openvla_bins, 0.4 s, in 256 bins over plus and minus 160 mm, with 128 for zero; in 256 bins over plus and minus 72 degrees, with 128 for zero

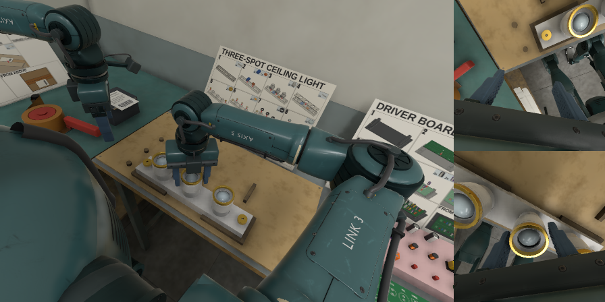R -90 72 531, -13 71 70, 97 -5 23, 60. L -288 -64 502, -13 70 70, 39 68 -62, 80. Base. Camera 512, 13 -71 -70

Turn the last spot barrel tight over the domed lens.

128 128 128 134 97 98 119 128 128 128 128 128 128 185 128 128 128
